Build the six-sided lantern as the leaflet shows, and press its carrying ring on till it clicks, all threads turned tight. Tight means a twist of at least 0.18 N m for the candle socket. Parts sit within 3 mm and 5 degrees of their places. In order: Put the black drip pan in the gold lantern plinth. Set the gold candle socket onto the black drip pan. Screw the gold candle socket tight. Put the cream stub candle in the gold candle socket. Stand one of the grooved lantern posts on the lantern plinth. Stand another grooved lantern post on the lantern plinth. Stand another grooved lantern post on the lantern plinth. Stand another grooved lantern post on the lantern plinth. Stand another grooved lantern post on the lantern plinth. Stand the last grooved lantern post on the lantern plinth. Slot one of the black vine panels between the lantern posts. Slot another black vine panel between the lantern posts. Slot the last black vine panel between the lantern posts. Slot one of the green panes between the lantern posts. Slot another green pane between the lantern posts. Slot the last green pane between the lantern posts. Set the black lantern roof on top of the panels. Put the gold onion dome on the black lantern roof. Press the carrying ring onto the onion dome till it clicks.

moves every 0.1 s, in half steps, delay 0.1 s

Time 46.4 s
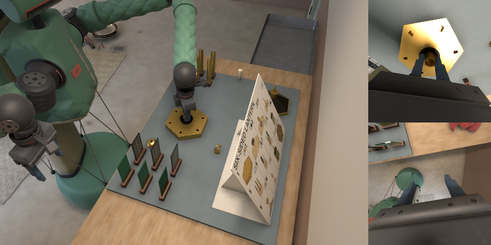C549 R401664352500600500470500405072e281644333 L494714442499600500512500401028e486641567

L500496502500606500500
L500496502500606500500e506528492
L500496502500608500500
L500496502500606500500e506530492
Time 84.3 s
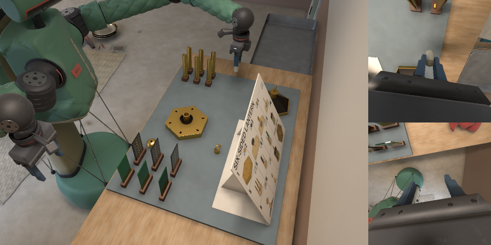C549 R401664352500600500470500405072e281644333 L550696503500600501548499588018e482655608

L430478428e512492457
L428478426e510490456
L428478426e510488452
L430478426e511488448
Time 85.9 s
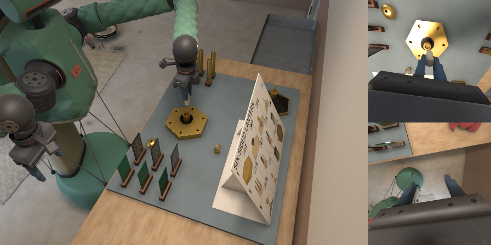C549 R401664352500600500470500405072e281644333 L495689443500600501548499588018e487646568

L496524502
hold
L498496502
hold
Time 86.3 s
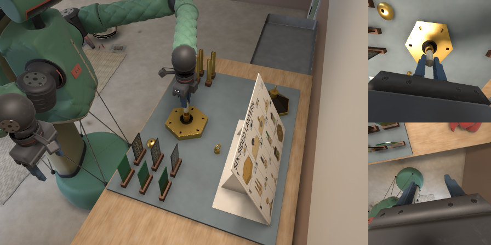C549 R401664352500600500470500405072e281644333 L494696442500600500548500588018e488650568

L500498502
L500508502
L498518502
L498518502
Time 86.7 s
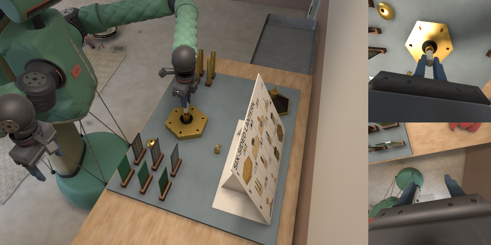C549 R401664352500600500470500405072e281644333 L494697442500600501548500588018e488651568

L498514502
L498510502
L498506502
L498502502
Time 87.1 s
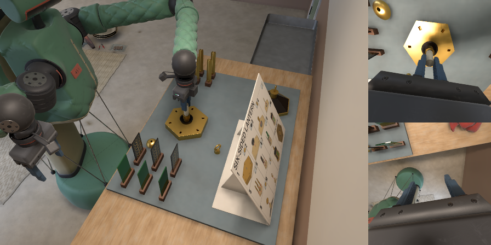C549 R401664352500600500470500405072e281644333 L494701441500600500548500588018e489653568

hold
hold
hold
L498502502
L498510502
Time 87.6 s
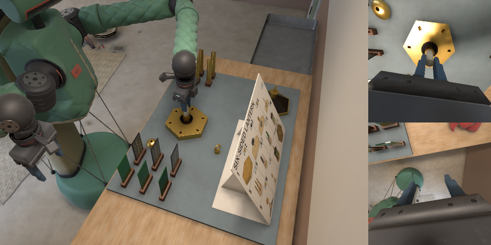C549 R401664352500600500470500405072e281644333 L494701441500600501548500588018e489653568

L498514502
L500510502
L500504502498500500500
hold
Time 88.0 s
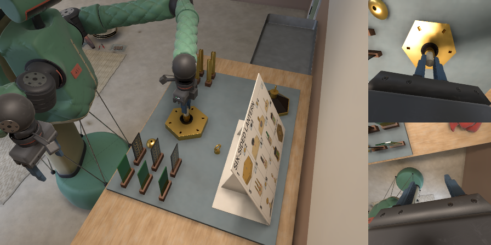C549 R401664352500600500470500405072e281644333 L494704441500600500548500588018e489655568

hold
hold
L498498502500500500518
hold
hold
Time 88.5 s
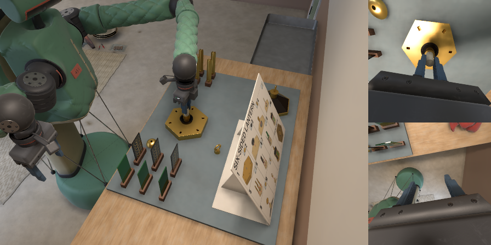C549 R401664352500600500470500405072e281644333 L494705441500600500548500588026e489655568

hold
hold
L498496502
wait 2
L498476502e499488490
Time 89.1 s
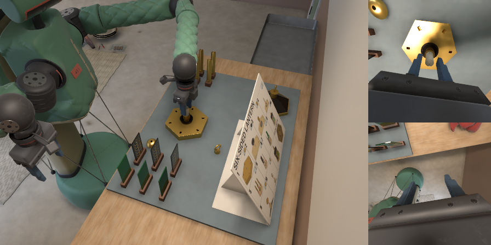C549 R401664352500600500470500405072e281644333 L494705442500600500548500588036e489655568

L498454504e497474490
L500426508e494464494
L503410518e492458502
L514416539500498500500
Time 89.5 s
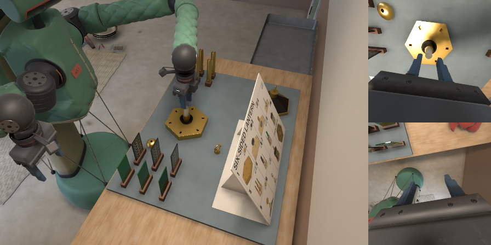C549 R401664352500600500470500405072e281643333 L495693442500600500548500588036e488650568

L523428561500496500500
L532450578500494500500
L536468588500494500497e493494566
L537478594500494500500e490498574
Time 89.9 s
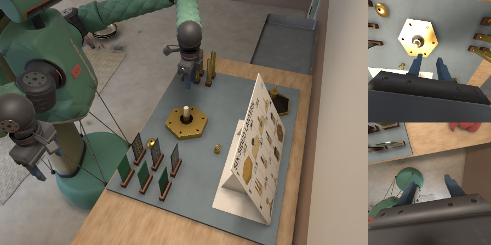C549 R401664352500600500470500405072e281644333 L502680458500600500544500590036e486643583

L537480596500494500500e488500572
L537482596e486502569
L537482592502496500500
L537482592502494500500
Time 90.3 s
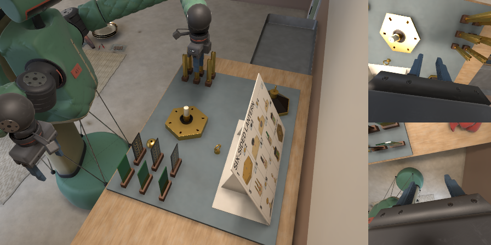C549 R401664352500600500470500405072e281644333 L510676479500600500541500591033e482643600

L537482592500494500500
L537488596500494500500e481506563
L535498592500494500500e479506561
L528526574500496498500
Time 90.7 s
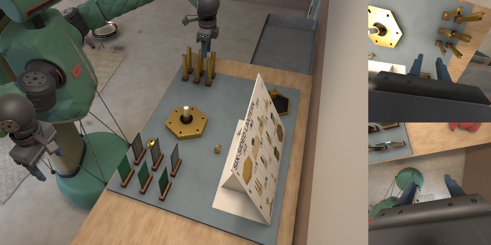C549 R401664352500600500470500405072e281644333 L518674498500600500537500593033e477644615

L521552553500496498500
L511558529
L501544510
L498522502
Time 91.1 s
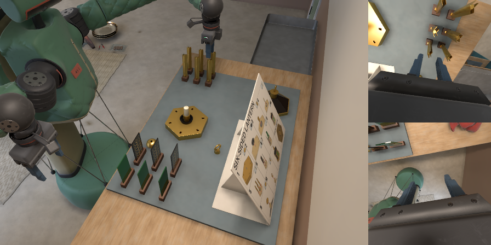C549 R401664352500600500470500405072e281644333 L521686505500600500536500593033e476651622

hold
hold
hold
L498514502500500500495
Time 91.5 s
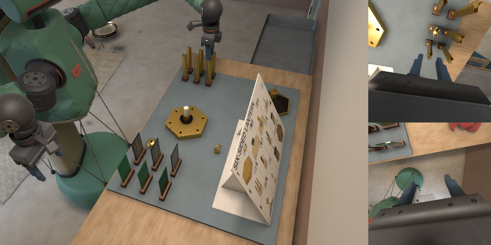C549 R401664352500600500470500405072e281644333 L521686506500600500536500593033e476652622

L498532502500500500494e504514496
L498542502e504518498
L498544504e504524500
L498540502e506524494
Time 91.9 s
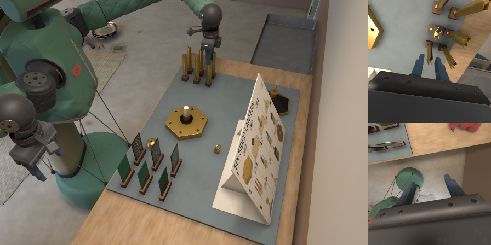C549 R401664352500600500470500405072e281644333 L521695506500600500536500593027e476655623

L498530502
L498516502
hold
hold
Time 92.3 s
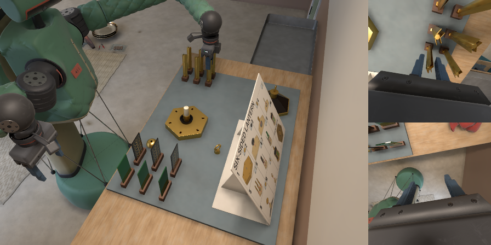C549 R401664352500600500470500405072e281644333 L521700506500600500536500593027e476658623

L498498502500500500473
hold
hold
hold
hold
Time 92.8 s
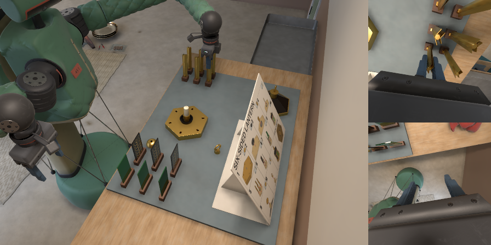C549 R401664352500600500470500405072e281644333 L521700506500600500536500593013e476658623

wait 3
L498474502
L498450502
L498422502e501464486
L498400502e499452484
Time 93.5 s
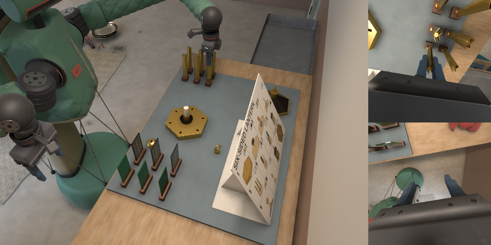C549 R401664352500600500470500405072e281644333 L521691506500600500536500593013e476653622

L496390500e499448480
L494388494e499448476
L487400475e506452458
L476418451e505436446
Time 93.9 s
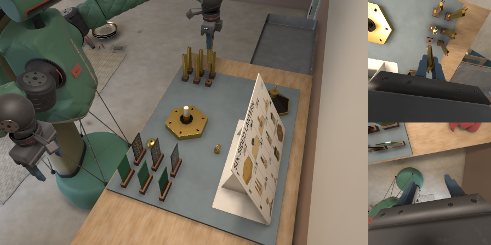C549 R401664352500600500470500405072e281644333 L520668503500600500536500593013e476642618

L468446426e503428436
L460472412e510450426
L457490406e518478421
L457496406e520488417
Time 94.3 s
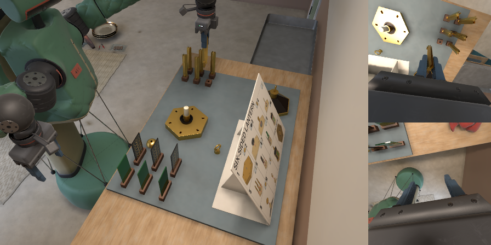C549 R401664352500600500470500405072e281644333 L514661487500600501536499593013e476631607

L457496406e518490415
L457496406e517490411
L455496406e513490409
L457496406e511492408
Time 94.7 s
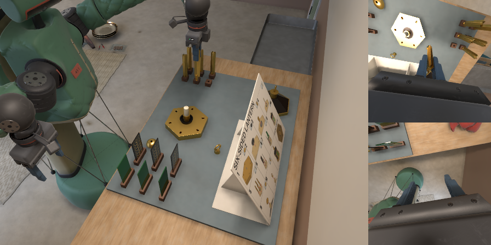C549 R401664352500600500470500405072e281644333 L504661463500600501535499593013e480627586

L457498404e509496402
L457496406e505496404
L457500408e501496404
L458504410e497496406
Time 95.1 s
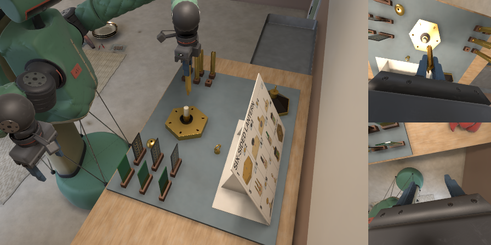C549 R401664352500600500470500405072e281644333 L495661442500600501535499593013e481625566

L462524418e498506412
L469544434e504522428
L478566459e510538452
L489578479e513546473
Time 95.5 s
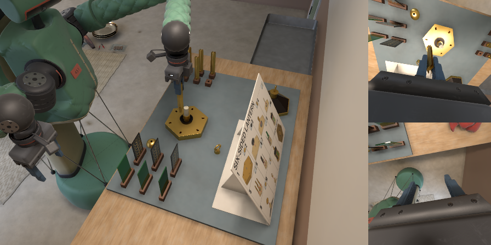C549 R401664352500600500470500405072e281643333 L489671427500600501535499593013e482628553

L494568496e511538485
L496546502e508530490
L498522502e504518490
L498504502e501506490
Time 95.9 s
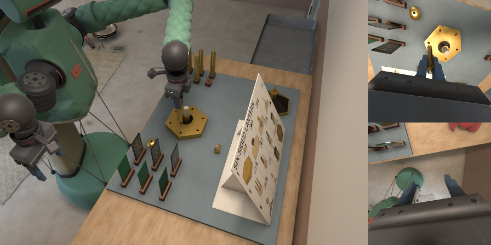C549 R401664352500600500470500405072e281644333 L488683426500600500536500593013e483633552

hold
hold
hold
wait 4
L498512502
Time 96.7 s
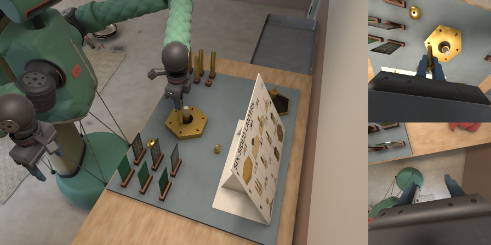C549 R401664352500600500470500405072e281644333 L488683426500600500536500593013e483633553

L498530502
L500540502
L500536504
L498524504
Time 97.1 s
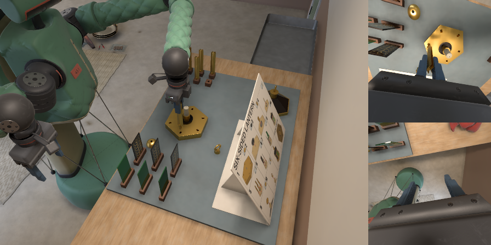C549 R401664352500600500470500405072e281644333 L488690426500600500536500593013e485638553

L496512502e502512492
L496508502e501506490
L498508502e501508490
Le501508490
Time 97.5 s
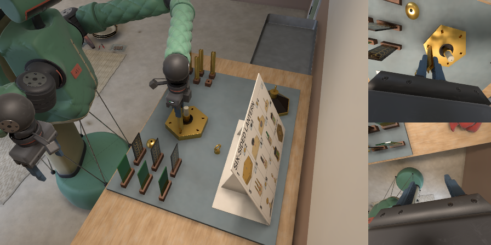C549 R401664352500600500470500405072e281644333 L488694426500600500536500593013e485639553

hold
hold
hold
L498504502
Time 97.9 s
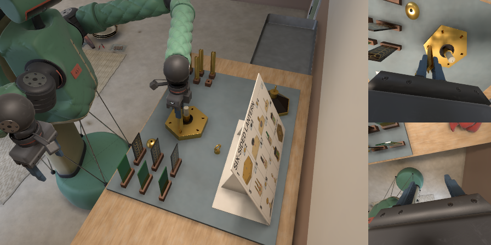C549 R401664352500600500470500405072e281644333 L488694426500600500536500593013e485639553

L498512502
L498514502
L500512504
L500506504
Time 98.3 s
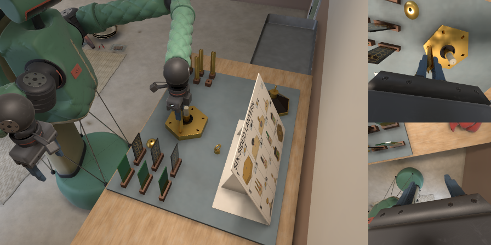C549 R401664352500600500470500405072e281644333 L488698426500600500536500593013e486641553

hold
hold
L498498502500500500517
hold
hold
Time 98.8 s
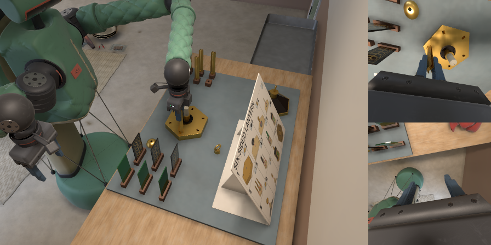C549 R401664352500600500470500405072e281644333 L488698426499600499536501593013e486642553

hold
L498496502
hold
hold
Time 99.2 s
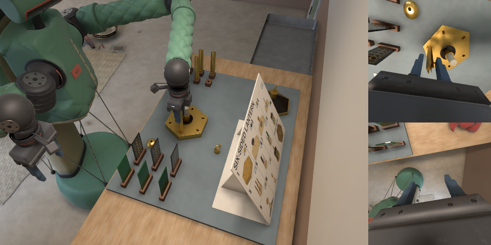C549 R401664352500600500470500405072e281644333 L488698426499600500536501593030e486642553

hold
hold
hold
hold
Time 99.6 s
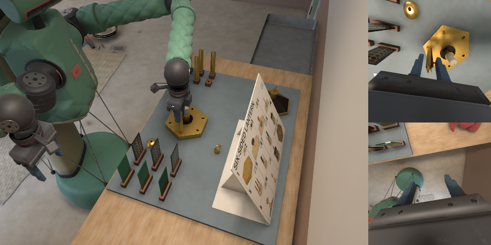C549 R401664352500600500470500405072e281644333 L488698426499600500536501593030e486642553

hold
hold
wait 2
L496476502
L496454502e493476488
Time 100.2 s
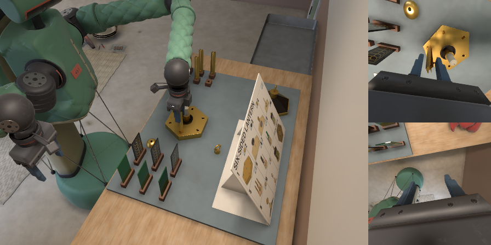C549 R401664352500600500470500405072e281644333 L488697426499600500536501593030e486641553

L498426502e489462487
L500408508e488460491
L505404526e490462509
L510416549e492468530
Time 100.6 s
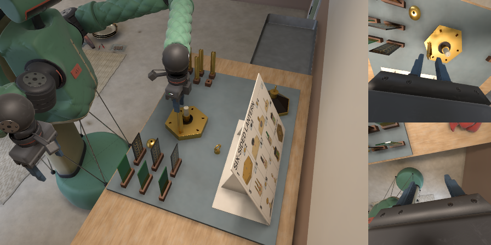C549 R401664352500600500470500405072e281644333 L489680428500600500536500593030e483632555

L514440573e497482554
L517468591e500496570
L521486599e500502580
L521494599
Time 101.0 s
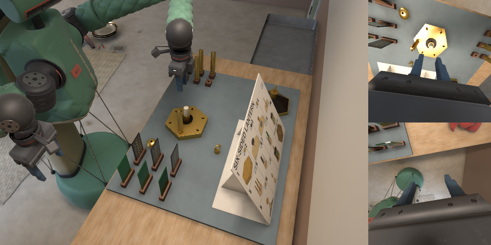C549 R401664352500600500470500405072e281644333 L493671446500600499536501593030e482629572

L521496601
L521498599e496516580
L521498601e490510582
L521498601e486508581
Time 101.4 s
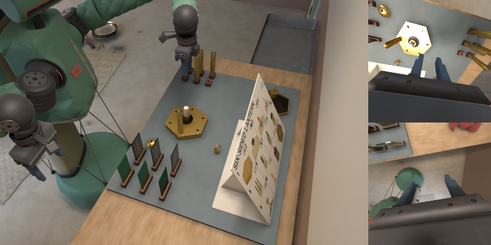C549 R401664352500600500470500405072e281644333 L498671467500600499536501593030e481631592

L521498601
L519496599
L521498601e480516577
L521498601502502498500e476514575
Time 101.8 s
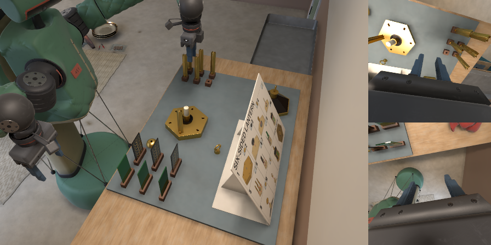C549 R401664352500600500470500405072e281644333 L502672489500600499536501593030e476634611

L521504599e476520573
L517516593500500500500e477526569
L514540571e483532553
L510560549e492538536
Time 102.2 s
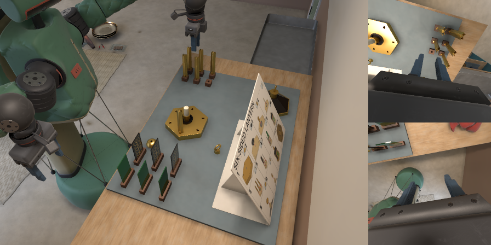C549 R401664352500600500470500405072e281644333 L506676507500600499536500593030e470639627

L505560528
L499544512
L498522502
hold
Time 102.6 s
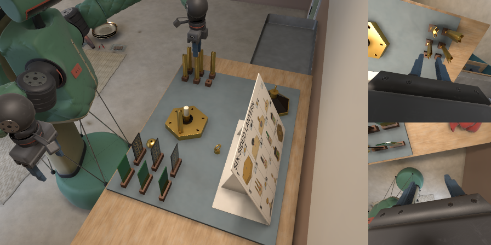C549 R401664352500600500470500405072e281644333 L507686511500600500536500593030e470645631

L498496502
hold
L498500502500500500497
L498514502
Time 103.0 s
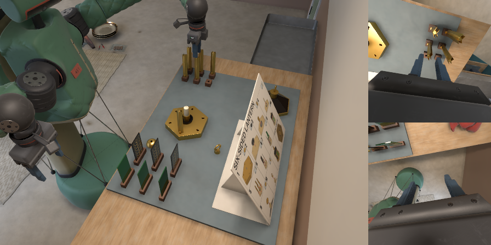C549 R401664352500600500470500405072e281644333 L507687511500600500536500593030e470645631

L498530504
L498540504
L498544502e506518496
L498542502
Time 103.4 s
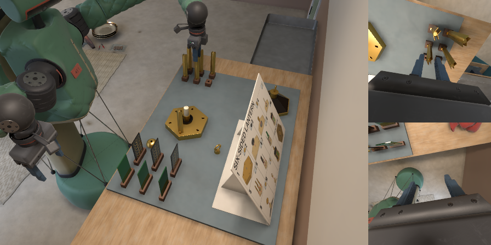C549 R401664352500600500470500405072e281644333 L507695511500600500536500593027e470649632

L498530502
L498516502
hold
L498498502
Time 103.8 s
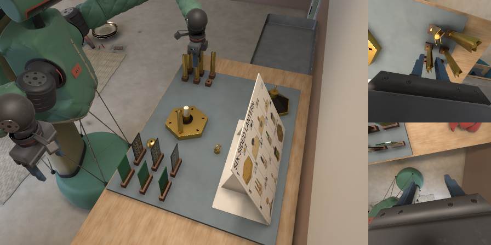C549 R401664352500600500470500405072e281644333 L507700511500600500536500593027e471651632

L498498502500500500473
hold
hold
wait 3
L498478502
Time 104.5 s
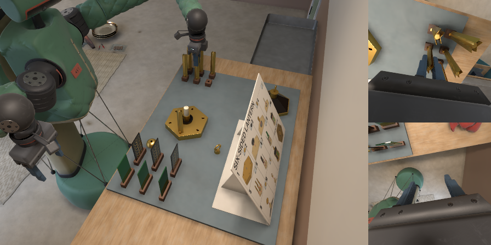C549 R401664352500600500470500405072e281644333 L507700511500600500536500593013e471651632

L498454502
L498424502e499464488
L498404500e497452484
L497398486500494500500e501450474
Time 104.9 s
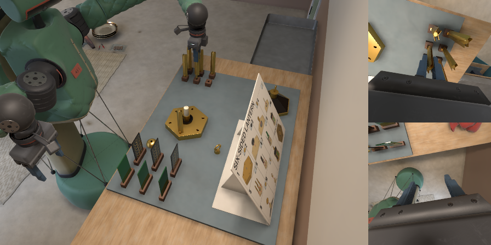C549 R401664352500600500470500405072e281644333 L507689511500600500536500593013e470644631

L498404468500486500500e510452456
L497430444500478500500e519458437
L496452420500470500500e526462419
L495476408500466500500e528470411
